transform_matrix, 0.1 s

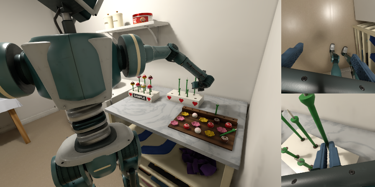R 228 -777 127, 78 -33 -52, -39 -92 -1, 7. L 473 317 269, 0 0 -100, 0 -100 0, 110. Base. Camera -513 -33 508, 87 -32 -38, -38 -92 -8
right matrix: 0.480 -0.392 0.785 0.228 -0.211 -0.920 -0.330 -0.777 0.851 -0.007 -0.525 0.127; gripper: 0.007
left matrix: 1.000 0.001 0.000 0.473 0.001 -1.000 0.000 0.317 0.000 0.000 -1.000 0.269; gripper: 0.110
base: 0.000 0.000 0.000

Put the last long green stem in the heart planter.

right matrix: 0.481 -0.391 0.785 0.228 -0.211 -0.920 -0.329 -0.777 0.851 -0.007 -0.525 0.126; gripper: 0.000
